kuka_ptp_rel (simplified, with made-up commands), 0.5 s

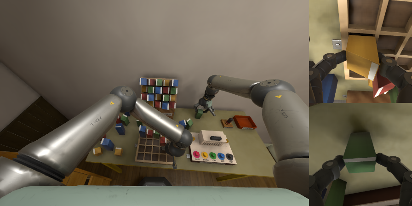R joints 87 30 -127 52 -57 20 -137, 645 -375 85, 0 0 -100, -25 -97 0, 41, tips 0 -30 145, 23 102 129, 0 29 147, -23 102 130. L joints 81 -15 -120 98 -69 -27 111, 352 -106 57, 26 -1 -97, 6 100 0, 34, tips 0 27 144, 23 -78 145, 0 -24 146, -23 -78 145. Torso joints 847. Base. Camera 135 -2 767, 66 1 -75, 1 -100 0

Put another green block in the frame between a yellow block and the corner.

R: PTP_REL {A1 1.14, A2 0.71, A3 0.20, A4 1.54, A5 -0.77, A6 -0.37, A7 0.25}
R: GRIP(20.2)
R: SET_thumb({thumb_x 0.0, thumb_y 18.8, thumb_z -5.9})
R: SET_index({index_x 0.0, index_y -3.9, index_z 3.5})
R: SET_middle({middle_x 0.0, middle_y -26.6, middle_z -10.5})
R: SET_ring({ring_x 0.0, ring_y -4.1, ring_z 3.4})
L: PTP_REL {A1 -3.02, A2 0.76, A3 -0.03, A4 -2.13, A5 0.13, A6 -2.14, A7 -2.52}
L: GRIP(19.1)
SET_torso({t1 1.4})
